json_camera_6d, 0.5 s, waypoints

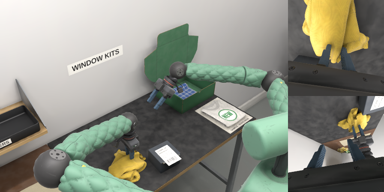R 46 38 1620, -59 79 17, 49 52 -71, 57. L -69 284 1552, 2 80 59, -55 -49 68, 26. Base. Camera 1223, -2 -81 -59
{"right": {"position": [0.046, 0.038, 1.620], "rotation": [0.646, 0.332, 0.688, 0.486, 0.516, -0.705], "gripper": 0.057}, "left": {"position": [-0.069, 0.284, 1.552], "rotation": [-0.837, 0.337, -0.432, -0.547, -0.490, 0.679], "gripper": 0.026}, "base": [0.000, 0.000, 0.000]}

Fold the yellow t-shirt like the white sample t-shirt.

{"right": {"position": [0.050, 0.032, 1.623], "rotation": [0.625, 0.376, 0.684, 0.466, 0.523, -0.714], "gripper": 0.057}, "left": {"position": [-0.068, 0.299, 1.563], "rotation": [-0.836, 0.338, -0.433, -0.549, -0.489, 0.678], "gripper": 0.026}, "base": [0.000, 0.000, 0.000]}
